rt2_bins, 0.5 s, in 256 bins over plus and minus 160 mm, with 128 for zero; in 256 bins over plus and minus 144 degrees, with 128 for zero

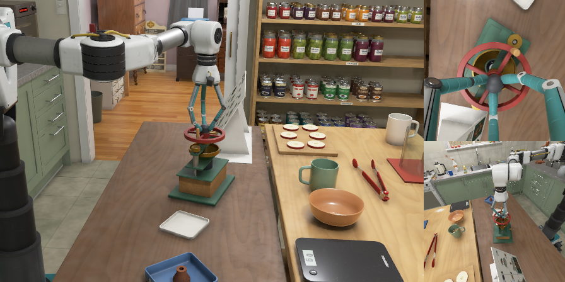R 659 -59 218, 0 0 -100, -91 42 0, 21, tips 0 -17 198, 15 9 199, -16 7 199. Base. Camera 564 -1395 700, 8 93 -37, 100 -8 3

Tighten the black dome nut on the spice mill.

0 127 128 128 128 128 77 245 128 128 128 128 128 128 128 129 128 128 128 128
